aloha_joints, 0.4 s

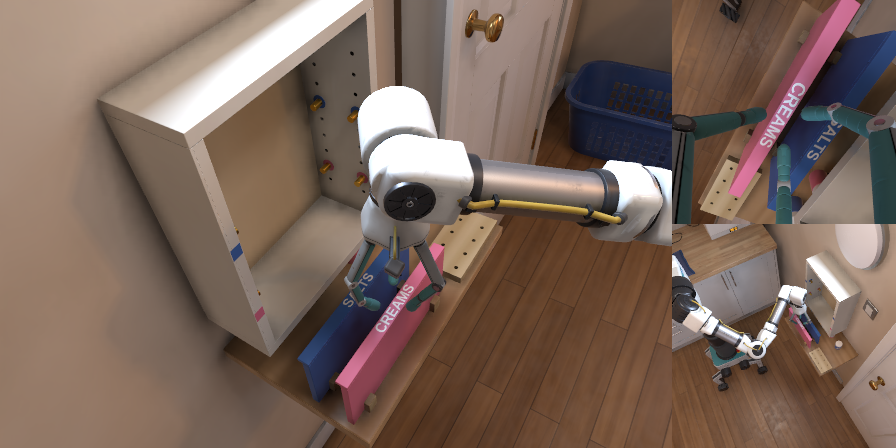R joints 42 39 -43 101 54 -104 37, 582 -270 150, 4 0 -100, 100 7 4, 44, tips 0 -28 200, 25 14 199, -25 14 200. Torso joints 434. Base. Camera 326 82 759, 49 -49 -72, -77 -62 -10
[0.727, 0.676, -0.745, 1.754, 0.941, -1.815, 0.643, 0.25, 0.000, -0.028, 0.200, 0.025, 0.014, 0.199, -0.025, 0.014, 0.200, 0.434, 0.000, 0.000, 0.000]

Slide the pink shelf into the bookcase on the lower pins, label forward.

[0.679, 0.655, -0.779, 1.678, 0.884, -1.714, 0.607, 0.25, 0.000, -0.028, 0.200, 0.025, 0.014, 0.199, -0.025, 0.014, 0.200, 0.434, 0.000, 0.000, 0.000]
